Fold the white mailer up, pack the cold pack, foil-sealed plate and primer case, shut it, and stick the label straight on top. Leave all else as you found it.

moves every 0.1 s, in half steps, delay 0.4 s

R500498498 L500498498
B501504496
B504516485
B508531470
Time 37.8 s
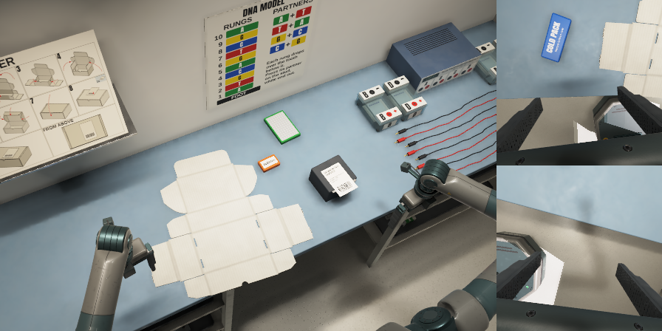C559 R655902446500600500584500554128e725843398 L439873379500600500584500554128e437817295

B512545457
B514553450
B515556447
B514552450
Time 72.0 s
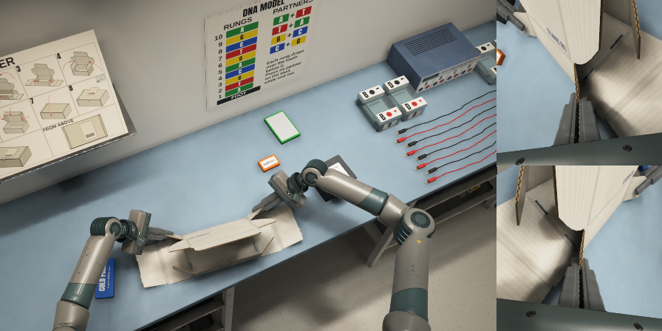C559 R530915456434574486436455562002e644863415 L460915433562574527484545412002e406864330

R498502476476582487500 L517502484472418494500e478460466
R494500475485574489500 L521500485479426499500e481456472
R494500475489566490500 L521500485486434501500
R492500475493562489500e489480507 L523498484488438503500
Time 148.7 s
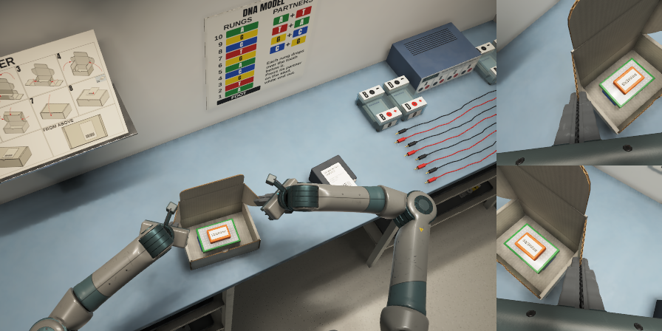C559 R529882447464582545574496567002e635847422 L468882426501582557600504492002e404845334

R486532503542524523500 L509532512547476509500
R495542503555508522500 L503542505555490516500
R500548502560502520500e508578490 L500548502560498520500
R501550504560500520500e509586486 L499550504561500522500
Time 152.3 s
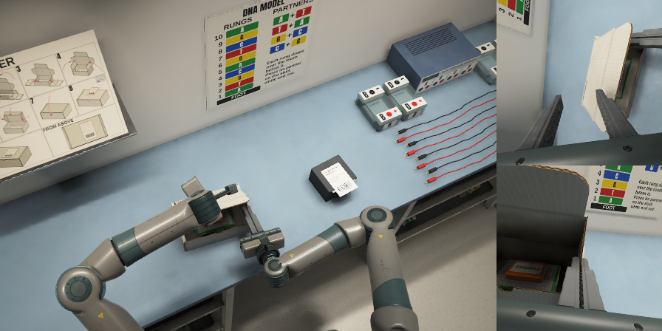C559 R522897449470528591595501531002e619872422 L493859443491586551548549427057e434808360

L511558467
L506568480e489536507
L501568496e494536510
L496562507e496534509
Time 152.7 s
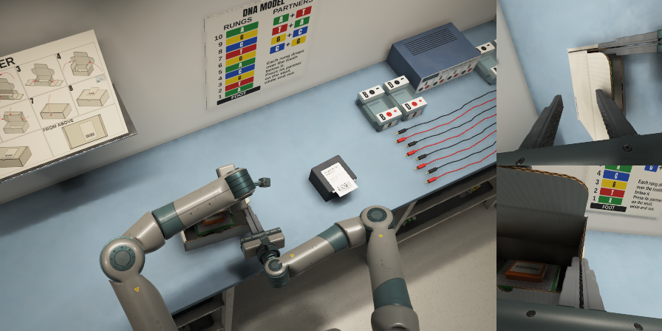C559 R522897449469527591595501532002e619872421 L504867444486590540530543415056e444809367

L493550512
L491538514
hold
L497512505
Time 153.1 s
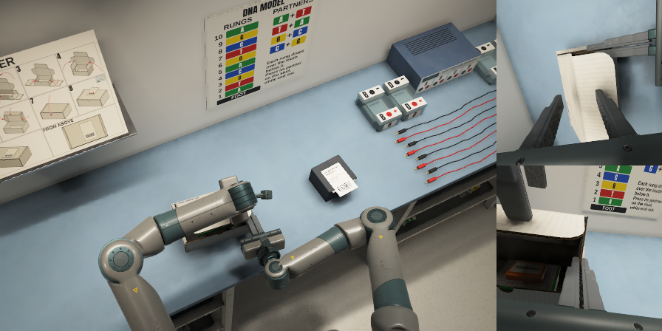C559 R522898449469527591595501532002e620872421 L505877442486590540529543414056e443813369

L502492489
L507472476
L506466474
R501496496502500500520 L504476481
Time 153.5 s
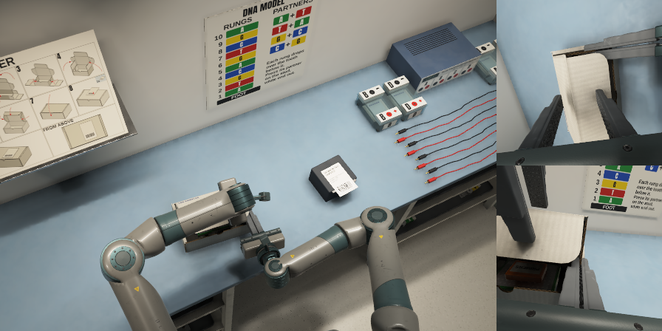C559 R522898449469528591595501532002e620872421 L504882444486591539529542414057e443816369

R501496494
R504498489
R510496475
R521490460
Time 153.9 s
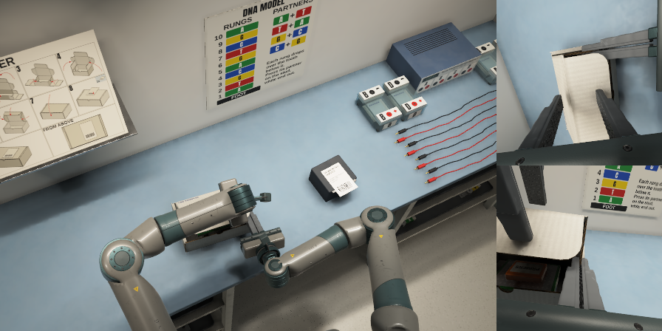C559 R522897449469528591595501532002e620872421 L505878441486591540529542414057e443814368

R528484462501484477500
R534484478503460446500e574414509
R536484497506438414500e605354510
R539486509508424397500e619320500
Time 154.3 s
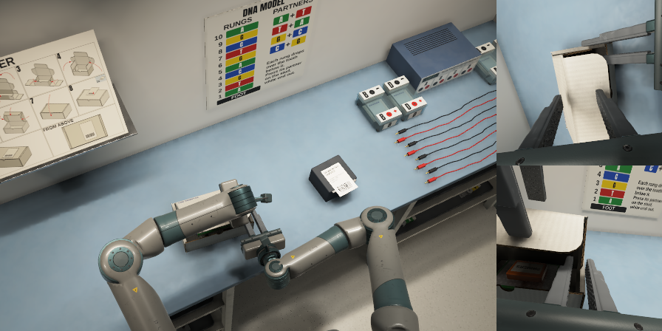C559 R523897447469527591595501532022e620872421 L505878440486591540530542414057e443814368

R537488516509418391500e606306487
R534490521507418391500
R523494525507420391500
R507498529505422394500
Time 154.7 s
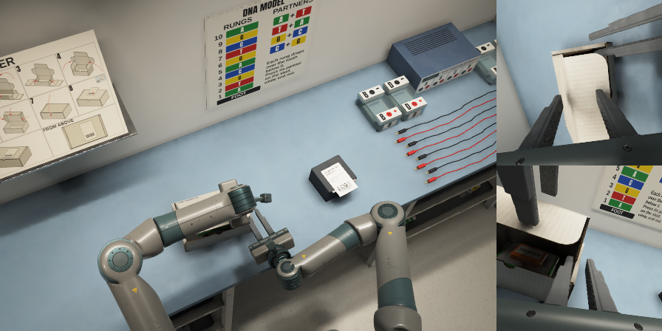C559 R528895444460536584581472551022e633854423 L505878440486591540530542414057e442813368

R493502530506422396540
R484506528506424398540e397348482
R482508527500430407540e383378483
R481508523475458438532e413450498
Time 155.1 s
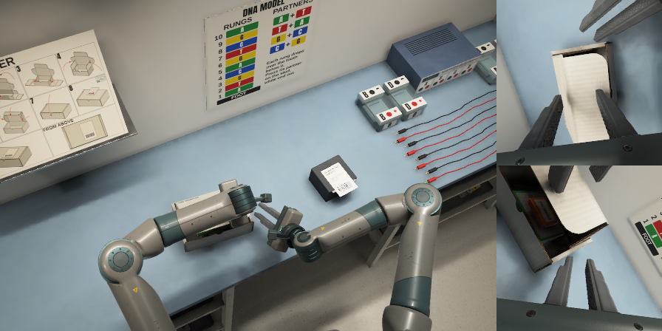C559 R532894447455557568530438572022e642832420 L505878440486591540530542414057e442813368

R480506521448490471500e457534518
R481508517426514493500e479592534
R483512514417526504500e473604535
R482512510411530507500e454602532
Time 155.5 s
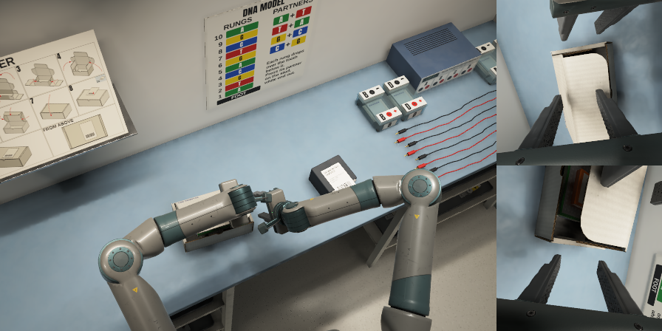C559 R531895453468579553462438569067e630807417 L505878440486591540530542414057e443813368

R479516507422528508500e444588526
R480526501448518506500e453568517
R483540496e467546510
R486544493
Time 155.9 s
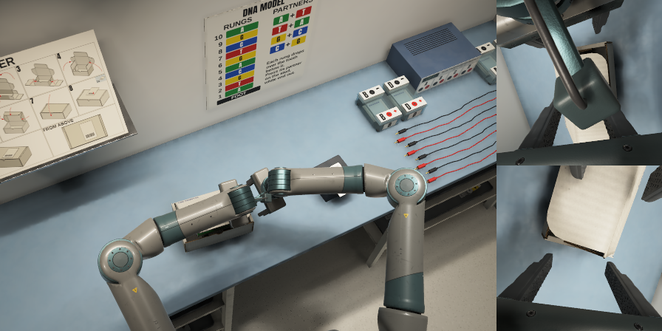C559 R528897457479596518457475587090e621818422 L505878440486591540530542414057e443813368

R490538494
hold
R497514497
hold
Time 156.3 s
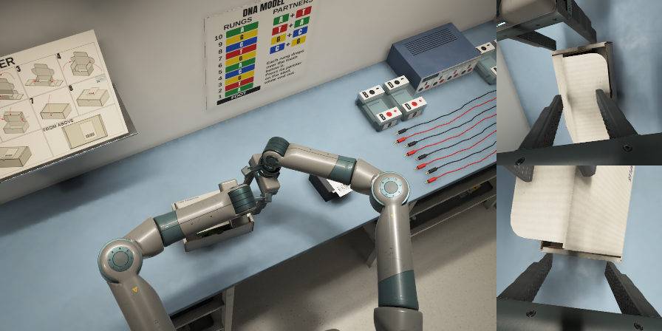C559 R525902458476597491467500594090e616827424 L505878441486591540530542414057e443814368

hold
hold
L501514504
L500530508500498500500
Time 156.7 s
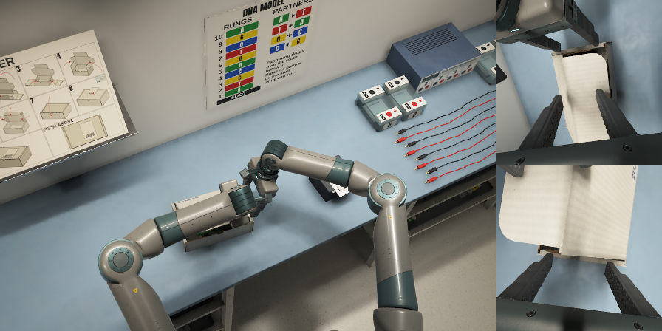C559 R524904458475597491467500594089e615828424 L505878440486591540529542414057e443814368

L499546513
L497554515
L494558518
L494556518502500500500
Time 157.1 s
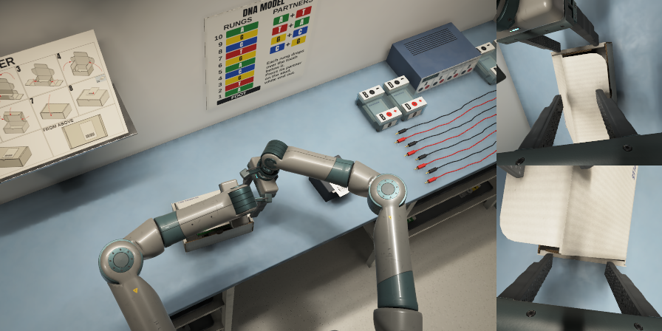C559 R524904458475596491467500594089e615828424 L505878440486591540529542414057e443814368

L496552511e500530508
L500548502
L502542491
L503540485
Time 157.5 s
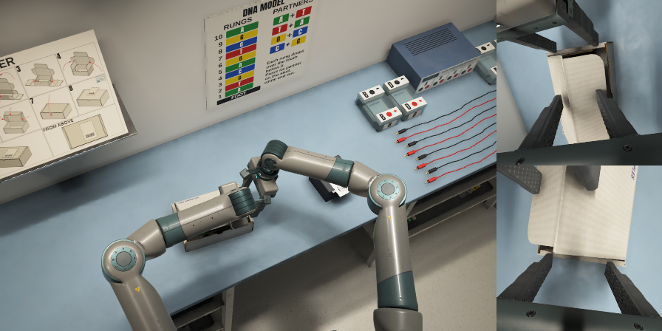C559 R524904458475596491467500594089e615828424 L505887443486591539530542414057e443820371

L503532485
L501522487
L502516483
L505512476
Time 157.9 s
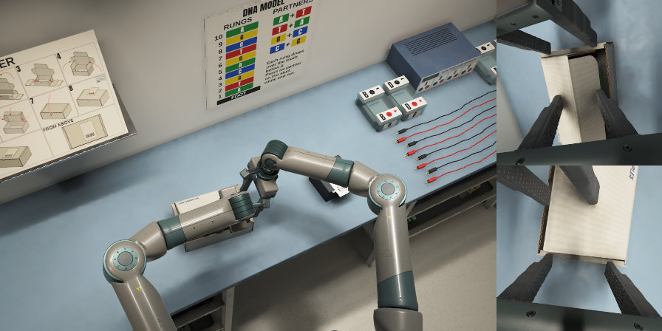C559 R524904458475596491467500594089e615828424 L505893443486591540530542415058e443823371

L509516469
L510520465
L510530471
L507540478
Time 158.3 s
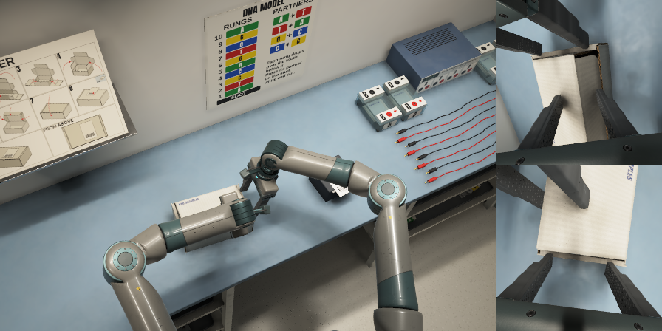C559 R524904458475596491467500594089e615828424 L506898441486590540530543415058e442825371

L505544486
L502542491
L501530496
hold
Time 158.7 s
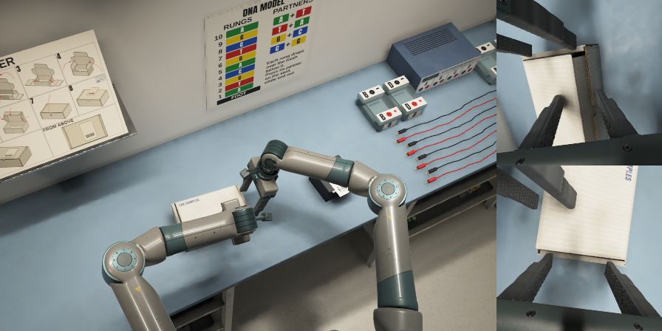C559 R524904458475596491467500594089e615828424 L507901436485590540530543415057e442827371

hold
hold
R498492499 L498480499e500486498
R508470498503502497500 L496460501500494498500e501470496
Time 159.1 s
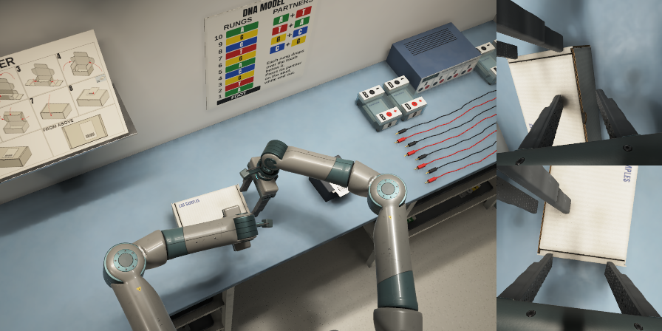C559 R524904458475596491467500594089e615828424 L508907435486590540530543415057e442831372

R554444502519502493500 L480444511496470491500
R612422504536504487500 L463444519492440483500
R662422506550504484500e643414460 L451448526488418476500
R685436509555504483460e654424449 L445454530488408474479
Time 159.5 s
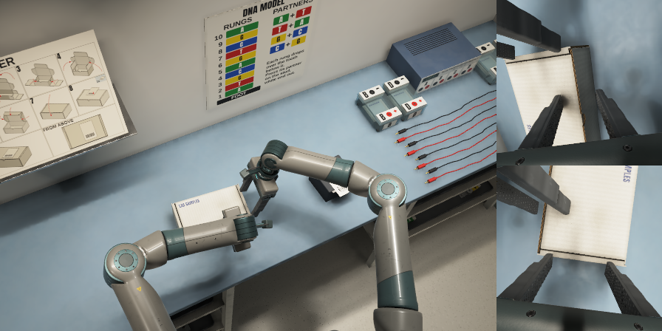C559 R524904458476597491467500594089e615827424 L508907435486591540530542415057e442829372

R694460511555504481460e657448442 L440460535488406474500
R696480511555504481460e654476438 L439464535488406474500
R698494510555504481480e651496433 L437470538488406474500
R698498510555504481500 L435472536490404474500
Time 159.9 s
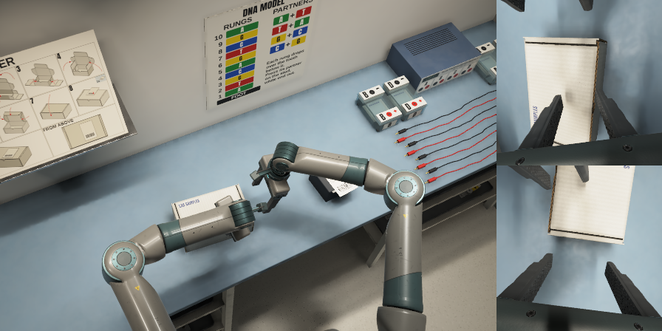C559 R541893459482598511468484593087e635814418 L502898439483594531559534427057e443825372

R698500510557504480500 L433478537490404474500
R695500509555506481500 L433480537490406474500
R677502509551506482500 L436486534490414476500
R652500507543504483500e613582422 L445490530491426480500
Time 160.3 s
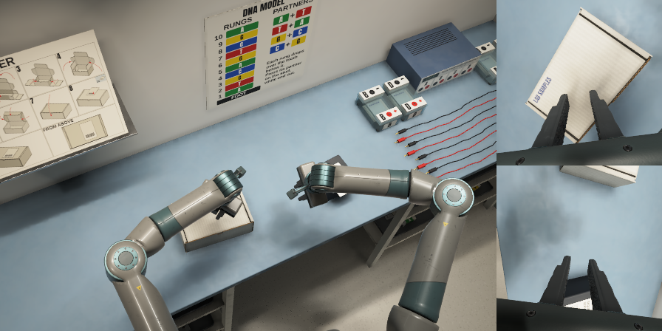C559 R573890461492591541467458585029e662812407 L492893445485598514593519467036e444826373

R599498503530504489500e570564448 L463494519495452487500
R553498500517502492500 L480496509496474493500
L492498500500492498500
hold
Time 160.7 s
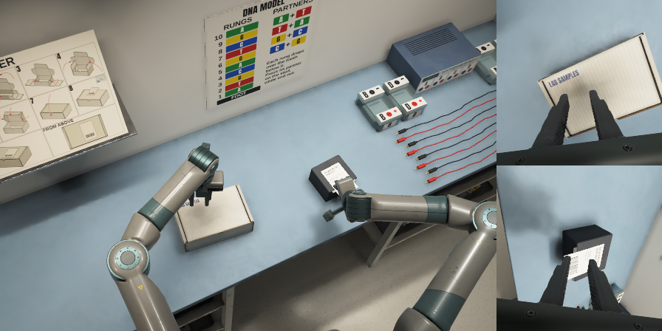C559 R604890463502574567464438570029e685823393 L482890451496600502598504518036e446828374

hold
hold
hold
hold
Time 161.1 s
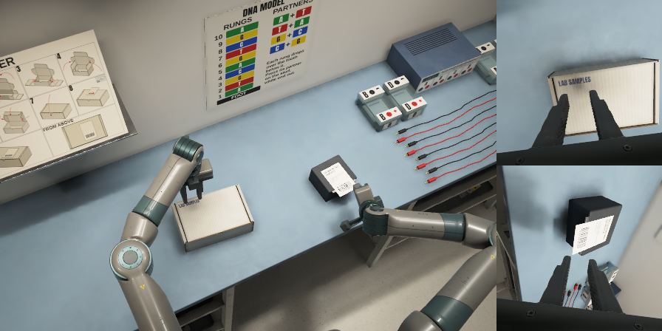C559 R614890463505567574462433564029e690828389 L478889453500600500594500533036e446829374

L497498497
hold
hold
hold
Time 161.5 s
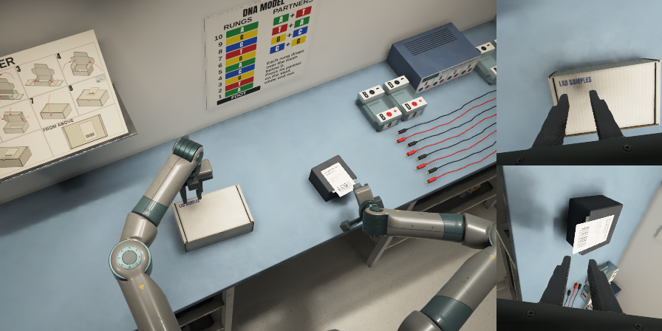C559 R614890463506567574462433564029e690828389 L478889453500600500594500533036e446829374

R498516500519500512500
R498534500536500522500
R498552500551500531500 L499498496
R495554503557500534500
R490554509558498536500
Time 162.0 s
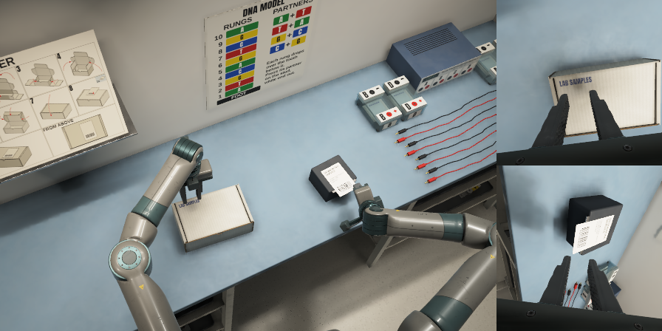C559 R614890463506567574462433564029e690828389 L478889453500600500594500533036e446829374

R480544519551498531500
R473532531539498524500
R470518536526498514500e467544535
R472508536514498507486e472528529
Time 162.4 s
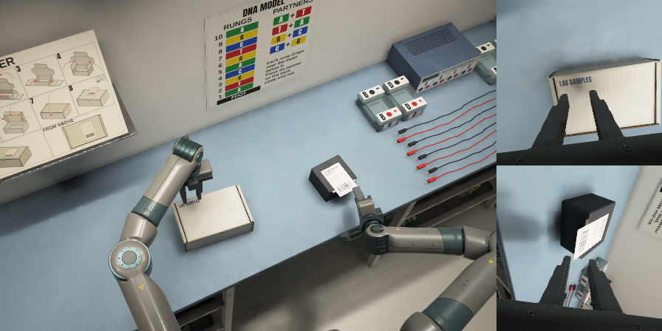C559 R614899464497545589475413543029e694842386 L478889453500600500594500533036e446829374

R481502525e480516519
R489498513e489502513
Le507498504
R496496499500500500484
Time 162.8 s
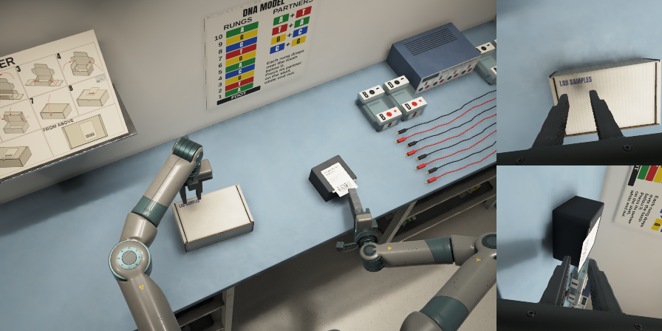C559 R610904470492525597486404524029e689850391 L478889453500600500594500533036e446829374

hold
R500510498
R500510498
R499506496
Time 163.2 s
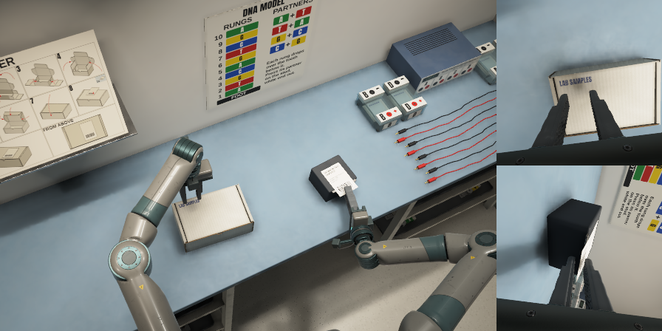C559 R608905472492523597487403522015e688850392 L478889453500600500594500533036e446829374

R500494498
R498476499
R496450501
R495422503
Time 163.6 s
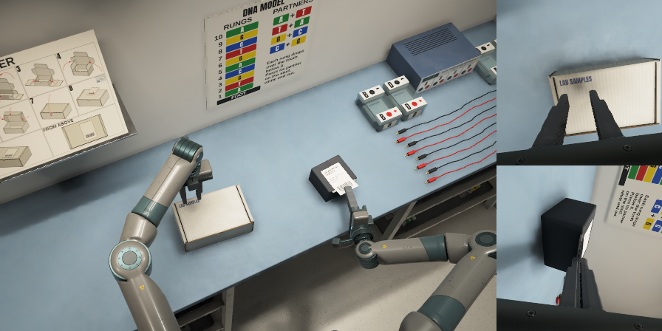C559 R608903472492521597488403520000e688850392 L478889453500600500594500533036e446828374

R484404502
R470392493e493458506
R432408481e455460544
R390438469500502500500e404470587
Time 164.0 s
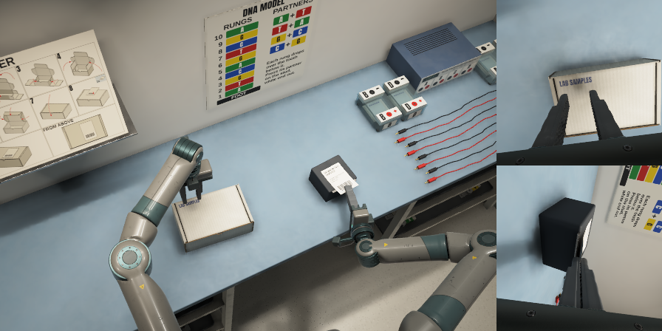C559 R608900473492523597487403522000e689849391 L478889453500600500594500533036e446828374

R356474458500506500500e350486622
R338494452500510500500e316500634
R334502449500512500500e288510627
R335506445500512500500e281518608
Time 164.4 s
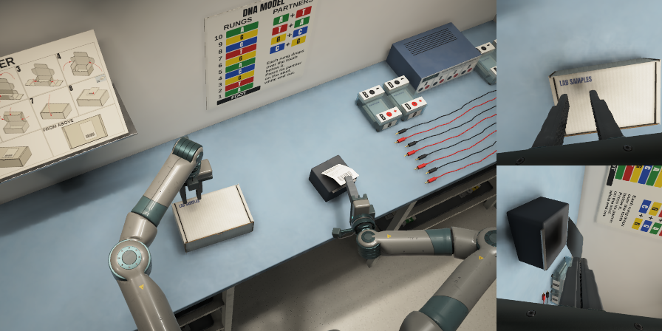C559 R602883472492523597487403522000e685841396 L478889453500600500594500533036e446829374

R341506447500510500500e285522582
R348506450502510500500e295520562
R355506452500510500500e286470541
R364506455500508500500e276414519
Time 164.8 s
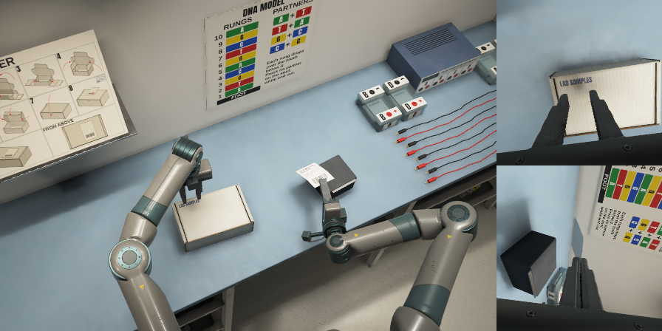C559 R576882465496524597489403523000e654842416 L478889453500600500594500533036e446828374

R368502457500508500500e279390497
R367504458501510498500e283404478
R355508454500512498500e285442461
R345514453500510500500e294470448
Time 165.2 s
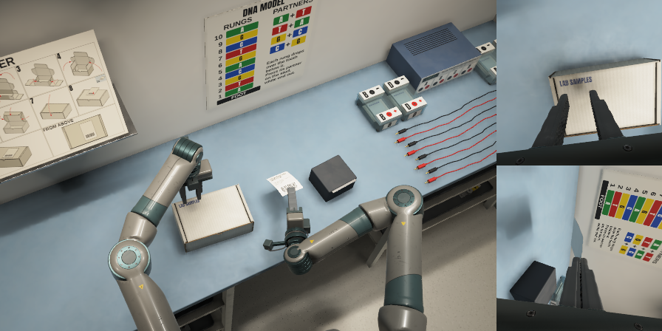C559 R551884458502524597490403524000e619839425 L478889453500600500594500533036e446828374

R340518450498510500500e300472431
R353520453e323474423
R375516458e360486431
R414512469e413498453
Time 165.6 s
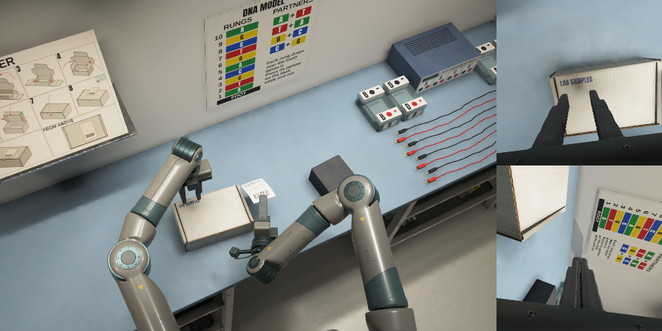C559 R529885451508523597490403524000e583826420 L478889453500600500594500533036e446828374

R455506482
R484502494
hold
hold
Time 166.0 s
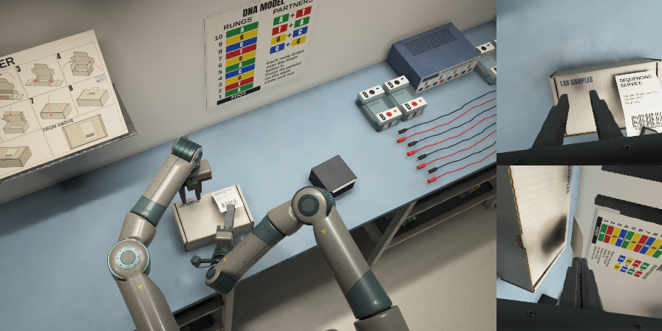C559 R505888444511523597491403524000e558823409 L477889453500600500594500533036e446828374

hold
R503514497 L517502502
R505530495 L535508510
R508544490 L562516520
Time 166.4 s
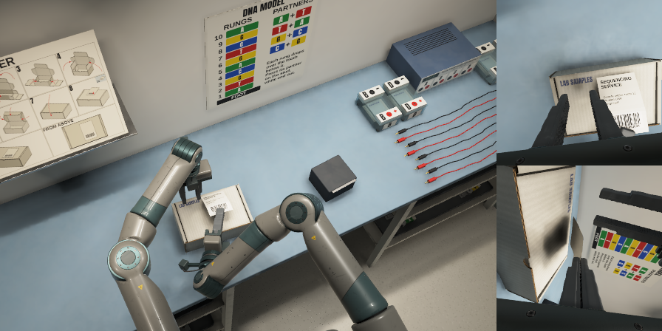C559 R501889443511524597491403525000e556823408 L478889453500600500594500533036e446828374

R509546486 L580524526
R508542482 L587534527e574518536
R508536482 L578544525
R507524486 L553552516
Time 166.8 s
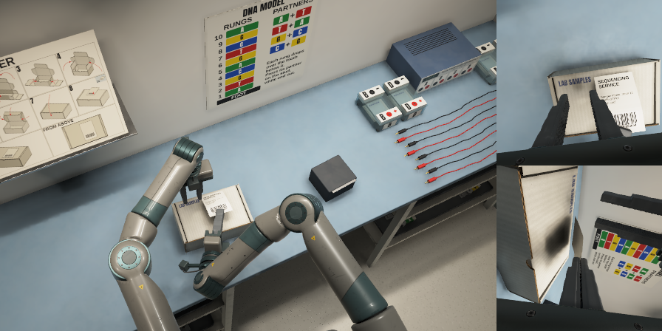C559 R501892443511524597491403525000e555826408 L480890454500600500594500533036e449829376

R504512493 L529554508
L511548502
L501538498
L501524498
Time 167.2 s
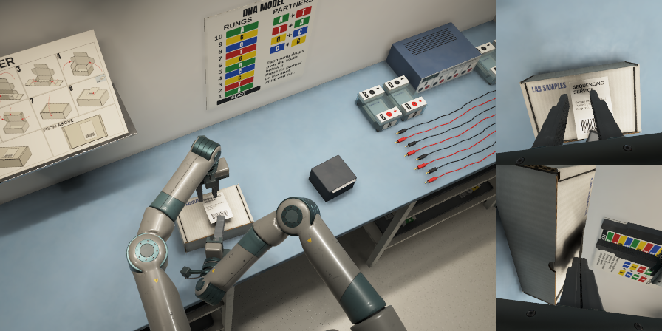C559 R502899440511524597491403525000e554832408 L493896458500600500594500533036e460832381

L501512498
hold
R501496498500500500510
R503494495
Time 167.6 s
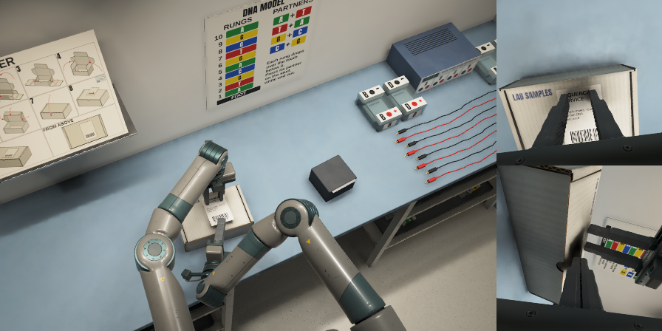C559 R502900440511524597491403525000e553832408 L495904459500600500594500533036e460836381

R504490491
R511492471e495492495
R524490453e487480489 L501506498
R559476463e507452496 L502492493
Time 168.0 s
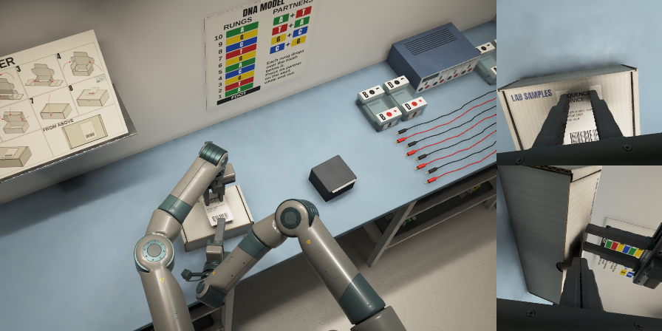C559 R502900440511524597491403524010e554832408 L495904459500600501594500533036e460836381

R595456485e537424508 L506476484
R622442512e560390510 L515474459
R634436528e566372501 L524482439
R635434540e581376501 L523508441
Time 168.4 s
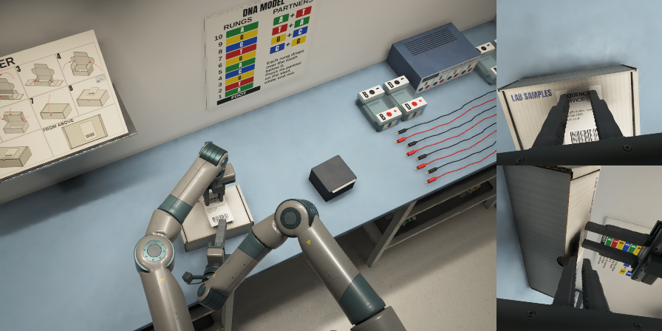C559 R504899435510524597491403525010e553829407 L495904459500600501594500533036e460836381

R632436546e599396509 L513528460
R632438553e619414517 L506530482
R628440554e627426517 L504516493
R612448545e618442513 L504492491
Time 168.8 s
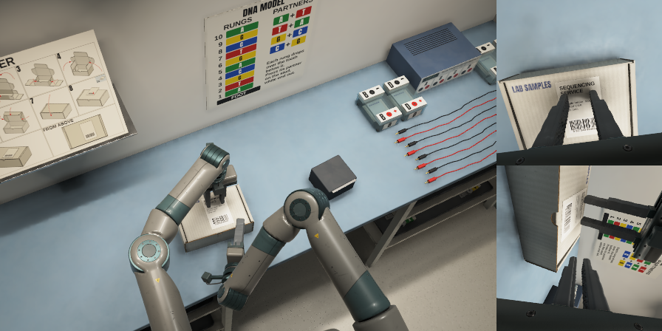C559 R523890437510523597491403524010e563810408 L498901453500600500594500533036e454834379

R588458534500502500540e606466514 L508476482
R554474518500502500540e571488512 L515474459
R527484508502502500540 L520482440
R508492500502500500511 L519510442
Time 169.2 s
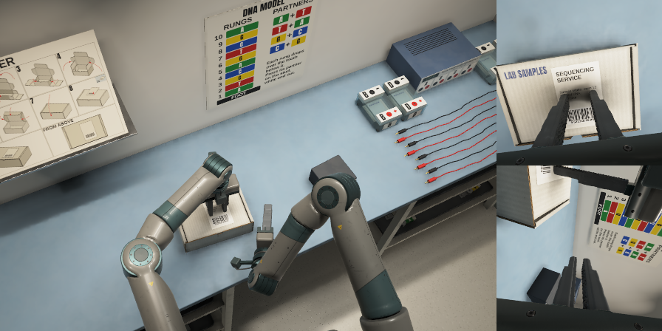C559 R544880445510524597491403524010e582797410 L498904450500600501594500533036e452835378

L511530460
R500500498500500500500 L506530482
L502514493
L503484497
